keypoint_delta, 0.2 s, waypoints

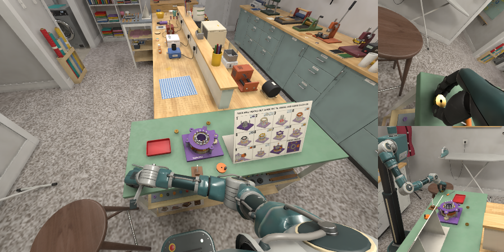R -254 716 217, -3 100 2, -94 -3 33, 19, tips 15 29 124, 23 61 125, 7 65 125, -10 43 56, -22 42 51. Base. Head -10 50. Camera 732, 0 77 64, 100 0 0

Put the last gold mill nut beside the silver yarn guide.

R500498500495500502503500499t500499500i500501500m500501500r500500500l500500500 B500500500 E500500
